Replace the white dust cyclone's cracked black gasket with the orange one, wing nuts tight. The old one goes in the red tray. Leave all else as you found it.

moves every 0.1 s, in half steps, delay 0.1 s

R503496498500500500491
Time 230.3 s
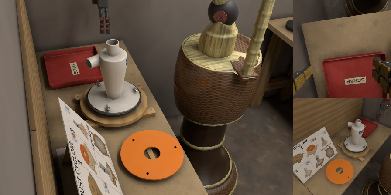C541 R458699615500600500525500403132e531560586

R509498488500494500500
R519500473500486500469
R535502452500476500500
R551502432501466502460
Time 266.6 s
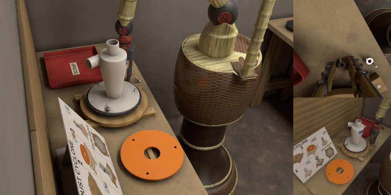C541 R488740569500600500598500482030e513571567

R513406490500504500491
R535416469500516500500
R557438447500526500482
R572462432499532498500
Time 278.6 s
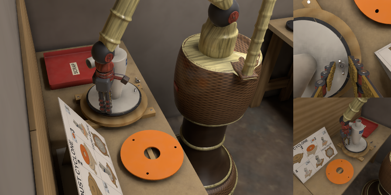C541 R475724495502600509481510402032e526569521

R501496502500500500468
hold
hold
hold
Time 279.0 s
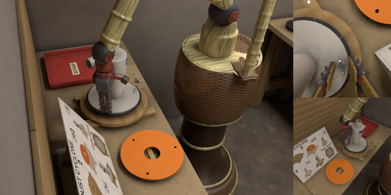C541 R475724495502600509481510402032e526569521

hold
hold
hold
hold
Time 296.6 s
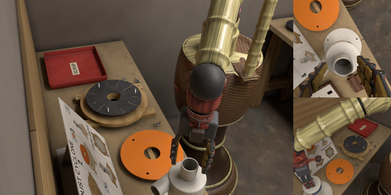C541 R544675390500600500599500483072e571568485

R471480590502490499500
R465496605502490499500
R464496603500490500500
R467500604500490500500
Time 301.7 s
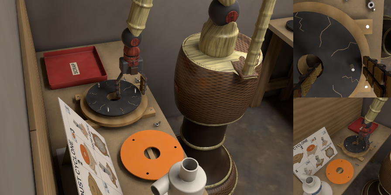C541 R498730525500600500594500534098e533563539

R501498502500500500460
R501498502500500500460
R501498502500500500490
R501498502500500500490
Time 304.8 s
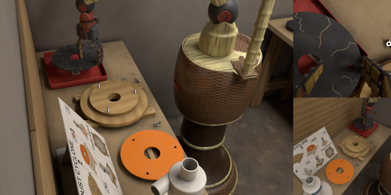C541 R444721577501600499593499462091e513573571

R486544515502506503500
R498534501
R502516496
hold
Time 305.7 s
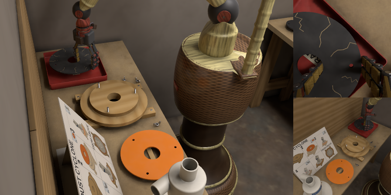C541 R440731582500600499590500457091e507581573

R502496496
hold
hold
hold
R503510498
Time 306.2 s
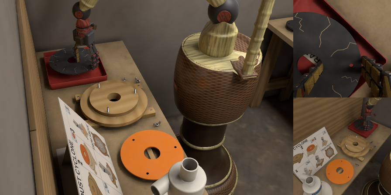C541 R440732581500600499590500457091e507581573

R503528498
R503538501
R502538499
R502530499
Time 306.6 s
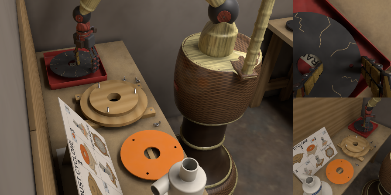C541 R440737581500600499590500457091e504585573

R503522498
R503514501
R504510500
R502504499
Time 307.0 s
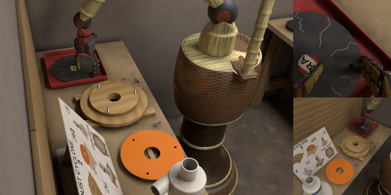C541 R440744581500600499590500457091e502589574

R503502498501500502500
hold
hold
R502496499
hold
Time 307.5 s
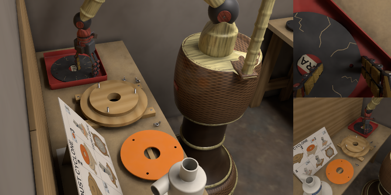C541 R440744581500600500590500457091e502590574

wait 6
R502494499501500502510
R502496499500500500509
hold
hold
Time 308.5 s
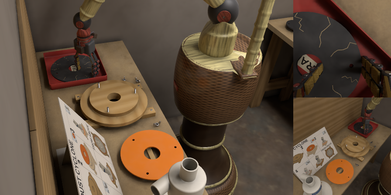C541 R440744581500600500590500457091e502590574

hold
hold
hold
hold
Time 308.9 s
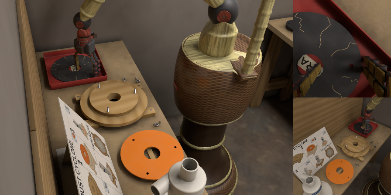C541 R440744581500600500590500457101e502590574

hold
hold
R503476498
R503452498
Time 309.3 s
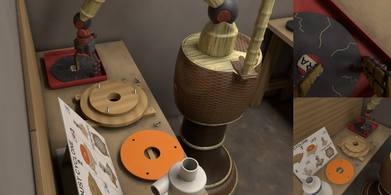C541 R440744581500600500590500457100e502590574

R506422494
R514408485500498500500
R533418461500492500500
R553446435502488499500
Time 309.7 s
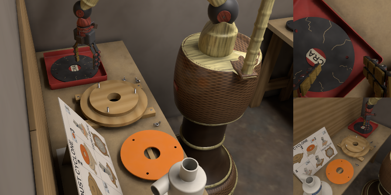C541 R441727579499600500591501458100e508579572

R566472418502486499500
R570486412499484498500
R572490413499484498500
R571490414499484498500
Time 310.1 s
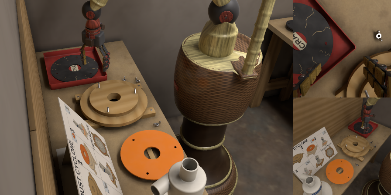C541 R455722561499600501595501468100e518569563

R571490414499484498500
R572492413499484498500
R571492414497486499500
R571490414497484499500
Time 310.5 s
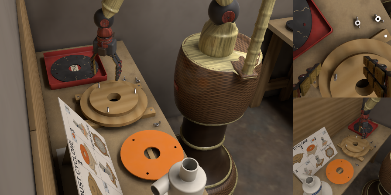C541 R470720542499600501598501480100e526563552

R572490415497484499500
R572492415499484498500
R571492414499484498500
R571492414496484498500
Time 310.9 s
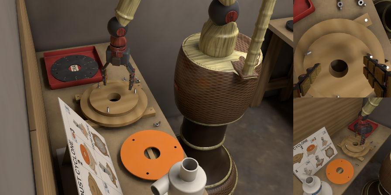C541 R486719523499600501600501492100e535559542

R571492414496484498500
R570492416497484499500
R572492415499484498500
R573494414498484497500
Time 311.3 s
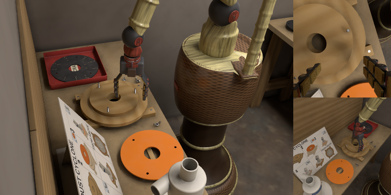C541 R501718504499600501600501504100e544557533

R571496414496484498500
R571498414497484499500
R571500414497486499500
R571502414498484497500
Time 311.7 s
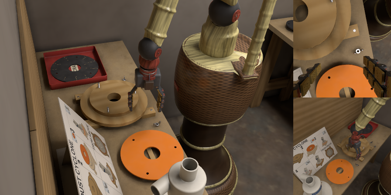C541 R516717485499600501599501515100e552557523

R571504414498484497500
R569506415496484498500
R566506418497484499500
R561504426497486499500
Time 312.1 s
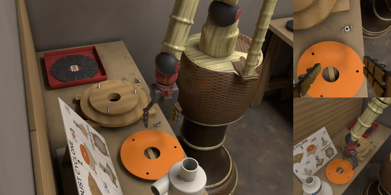C541 R531719467499600501596501527100e559559512

R549504444498490497500
R532502463498494497500
R513500483
hold
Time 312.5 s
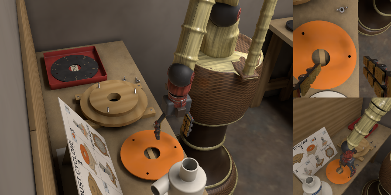C541 R540720455500600501594500533100e564561505

R501496502
hold
hold
hold
hold
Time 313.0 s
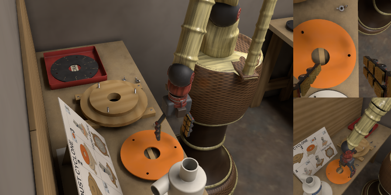C541 R540720455500600500594500533100e564562505

R500496504
hold
hold
hold
R502520503
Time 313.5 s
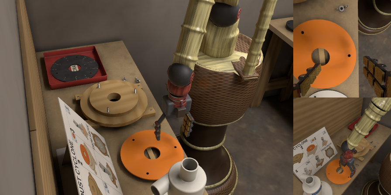C541 R539720456500600500594500533100e564561505

R503544505
R503562505
R502566503
R502554503498498501500
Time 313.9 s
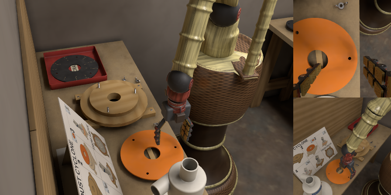C541 R540729456500600500594500533100e562567500

R502534503
R502520503
R502516503
R501508502
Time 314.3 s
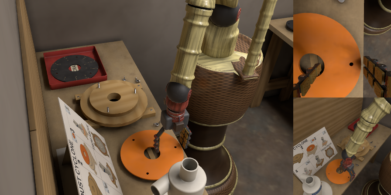C541 R540739456500600500594500534100e559573495

R501500502
hold
R501496502500500500460
R501496502500500500460
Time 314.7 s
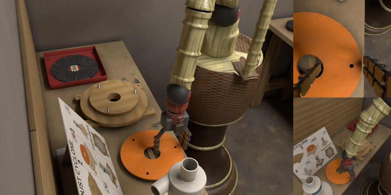C541 R540740456500600500594500534100e559575494

R501496502500500500460
hold
R501498502500500500460
R501498502500500500490
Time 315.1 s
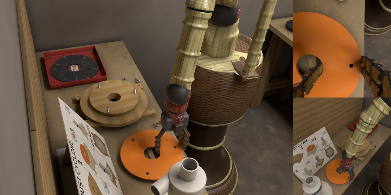C541 R540740456500600500594500534091e559575494

R501498502500500500490
R501498502500500500490
hold
hold
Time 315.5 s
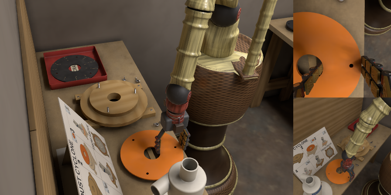C541 R540740456500600500594500534090e559575494

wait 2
R501486502
R501472502
R501452502
R500434504
R495416512
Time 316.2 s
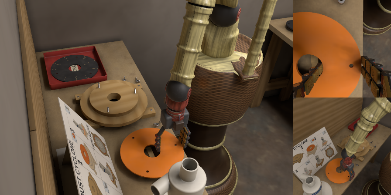C541 R540735456501600500594499534090e560571497

R488412523
R471436551
R455466574
R447486588
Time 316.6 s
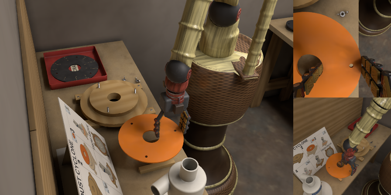C541 R537719462500600500594500534090e563560509

R446494591
R448498590
R448498590
R449496591
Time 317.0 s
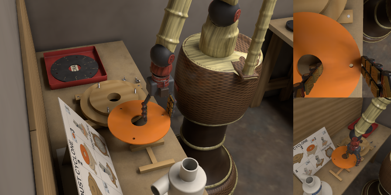C541 R525718480501600499594499534090e557557520

R447496592
R446498591e465496536
R446498591
R446498591
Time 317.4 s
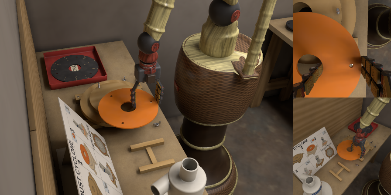C541 R513718500502600499594499534090e550556530

R449498591
R452496585
R458498575
R471510551502500503500
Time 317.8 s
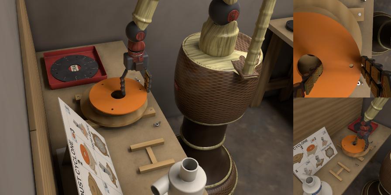C541 R502718518501600499594499534090e544555539

R485520527
R496514509
R499502503
hold
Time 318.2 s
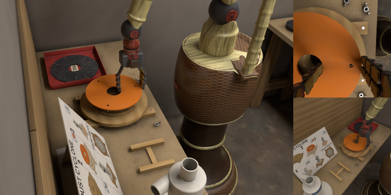C541 R498722526501600500594499534090e540558542

hold
hold
hold
R501500502
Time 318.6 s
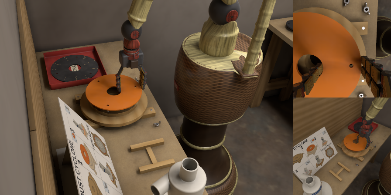C541 R498722526500600500594500534090e540558542

R501502502499500503500
R501504502
R502506503
R502508503
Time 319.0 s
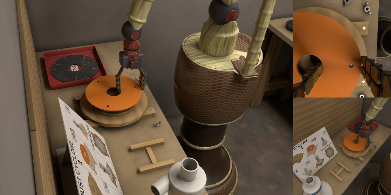C541 R498723526500600500594500534090e539558542

R501508502
R501506502
R501506502
R501506502
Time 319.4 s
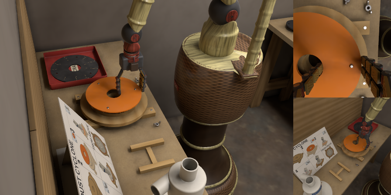C541 R498725526500600500594500534090e537560541

R501506502
R501508502
R501508502
R502506503
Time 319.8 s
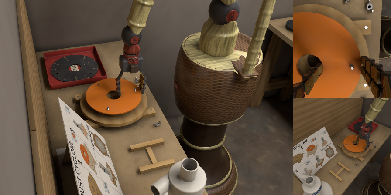C541 R498728526500600500594500534090e535562540

R501504502
R501502502
hold
hold
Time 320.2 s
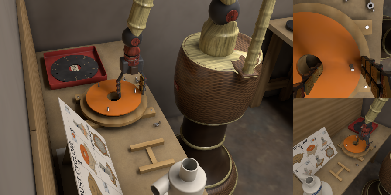C541 R498729526500600500594500534090e534563540

R501496502
hold
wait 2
R501498502500500500510
hold
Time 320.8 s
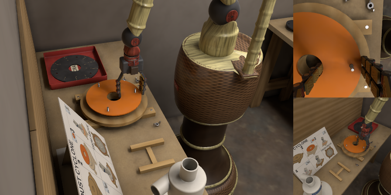C541 R498729526500600500594500534090e534563540

hold
hold
hold
hold
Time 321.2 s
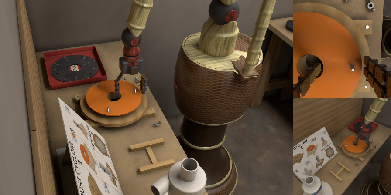C541 R498730526500600500594500534101e534563540

hold
hold
R501474502e524492509
R502448499e543474515
R509422488500502500500e554460513
